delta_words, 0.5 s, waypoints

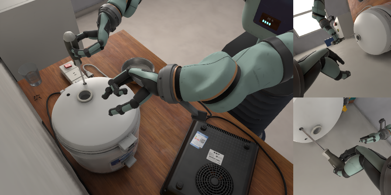R -183 385 444, -91 9 -39, 40 6 -91, 23, tips 14 20 104, 20 57 105, 5 56 105. L -67 352 248, -81 47 -36, 41 0 -91, 15, tips 13 -20 104, 13 -59 105, 5 -37 62. Camera 778, 1 80 59, 100 -1 0

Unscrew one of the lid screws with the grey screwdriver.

R left 9 near 12 tipaway 3 cw 42 tipright 1 close 15t503516496i499491497m500492497 L right 0 tipaway 0 close 1t500500500i500500500m500501500
